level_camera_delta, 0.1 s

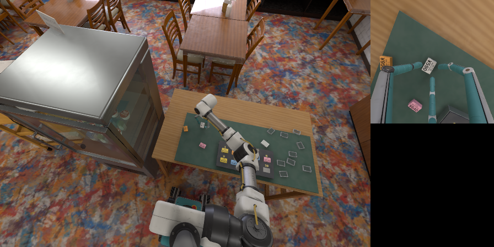R 142 1082 589, 0 100 2, 97 0 -23, 45, tips 0 -38 199, 22 12 199, -21 13 199. Base. Camera 1129, 0 88 48, 100 0 0

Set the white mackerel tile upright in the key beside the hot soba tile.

R499514502498500500501t500500500i500500500m500500500 B500500500
